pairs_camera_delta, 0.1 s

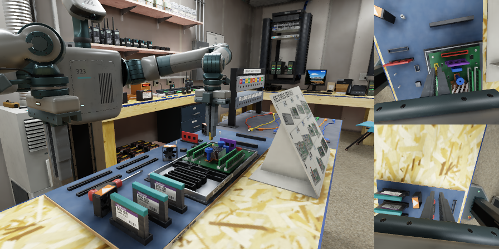R -269 102 478, 0 97 25, -81 -15 57, 13. L 93 33 852, 0 97 24, 81 14 -57, 6. Camera 325, 0 -97 -24

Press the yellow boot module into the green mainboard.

R: position x=+0 y=+1 z=+0 rotation rx=+0.1 ry=+0.0 rz=+0.0 | L: position x=+0 y=+4 z=+1 rotation rx=+0.1 ry=+0.0 rz=+0.0 grip=-6
